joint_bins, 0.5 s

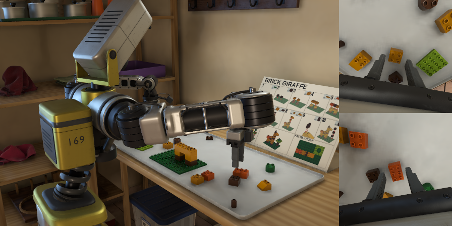R joints 103 43 -107 103 -83 80 -61, 444 -180 58, 0 0 -100, 87 49 0, 45. L joints 89 70 -91 112 -91 89 -8, 397 317 53, 0 0 -100, -77 -64 0, 45. Torso joints 318. Base. Camera -346 -1005 549, 52 81 -27, 84 -54 -3

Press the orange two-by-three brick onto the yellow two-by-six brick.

124 129 126 128 123 124 124 105 128 128 128 128 128 128 128 105 128 128 128 128
